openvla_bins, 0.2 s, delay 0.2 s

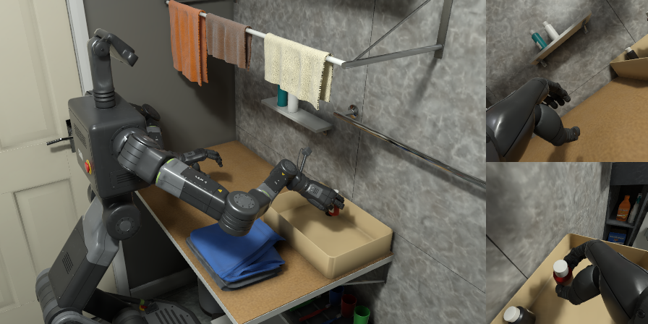R 312 134 1597, 52 39 76, 69 33 -64, 29, tips 15 22 124, 23 66 126, 7 67 125, -10 43 56, -22 41 51. L -115 31 1839, 63 54 56, -69 72 7, 50, tips 15 -14 124, 21 -79 125, 4 -80 125, -13 -80 122, -27 -82 109. Base. Camera 1806, -1 -89 -46

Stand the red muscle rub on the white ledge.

118 109 122 129 127 125 39 128 128 128 128 128 128 128 128 128 128 128 128 128 128 128 128 128 128 128 128 128 134 128 128 128 128 128 128 128 128 128 128 128 128 128 128 128 128 128 128
